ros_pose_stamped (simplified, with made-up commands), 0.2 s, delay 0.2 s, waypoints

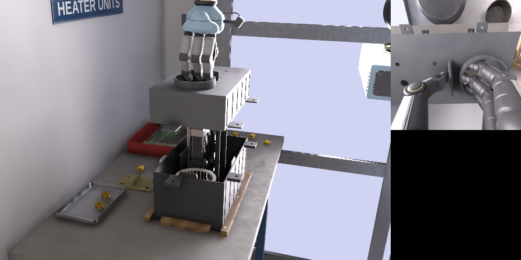R 585 163 407, 0 1 -100, 7 100 1, 22, tips 0 -24 175, 30 35 177, 0 21 177, -30 33 177. Base. Camera 276 1221 651, 28 -89 -35, -95 -30 2
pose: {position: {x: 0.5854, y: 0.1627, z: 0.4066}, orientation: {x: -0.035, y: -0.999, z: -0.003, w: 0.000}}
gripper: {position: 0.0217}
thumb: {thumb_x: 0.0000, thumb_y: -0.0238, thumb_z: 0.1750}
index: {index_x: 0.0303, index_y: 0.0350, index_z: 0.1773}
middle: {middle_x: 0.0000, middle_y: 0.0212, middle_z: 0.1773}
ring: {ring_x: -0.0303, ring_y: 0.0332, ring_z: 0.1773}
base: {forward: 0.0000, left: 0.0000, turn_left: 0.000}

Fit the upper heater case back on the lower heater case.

pose: {position: {x: 0.5808, y: 0.1645, z: 0.3438}, orientation: {x: -0.035, y: -0.999, z: -0.004, w: 0.000}}
gripper: {position: 0.0070}
thumb: {thumb_x: 0.0000, thumb_y: 0.0072, thumb_z: 0.1608}
index: {index_x: 0.0303, index_y: 0.0187, index_z: 0.1735}
middle: {middle_x: 0.0000, middle_y: 0.0041, middle_z: 0.1706}
ring: {ring_x: -0.0303, ring_y: 0.0158, ring_z: 0.1725}
base: {forward: 0.0006, left: 0.0000, turn_left: 0.000}
